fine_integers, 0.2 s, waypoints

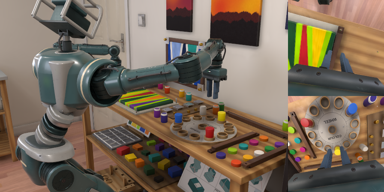R 492 -379 150, 0 0 -100, 15 99 0, 26. L 473 293 67, 2 -1 -100, 12 99 -1, 28. Base. Camera -551 -1158 541, 62 73 -29, 76 -65 -3
49216,-37933,14951,-2416,-31284,-6,2566,47322,29262,6742,1880,31110,-198,2772,0,0,0

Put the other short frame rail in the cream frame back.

45886,-42265,12760,-2303,-31292,0,2566,45453,29307,9659,1681,31151,-155,2923,-1,3,-1
